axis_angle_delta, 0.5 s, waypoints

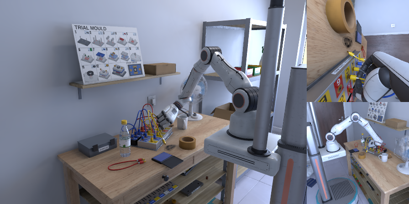R 652 -16 73, 62 42 -67, -57 82 0, 0, tips 24 58 153, 26 80 155, 9 63 90, -14 59 81, -31 59 73. Base. Camera -319 1084 641, 66 -71 -25, -74 -68 0

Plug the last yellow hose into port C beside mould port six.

position: 0.0 -0.3 -0.6; rotation: -0.95 -0.26 -0.18 0.1; thumb: 0.6 2.7 -1.7; index: 0.6 -2.7 -1.7; middle: 0.0 0.0 0.0; ring: 0.0 0.3 -0.2; little: 0.1 0.0 0.0
base: 0.0 -0.1 0.0
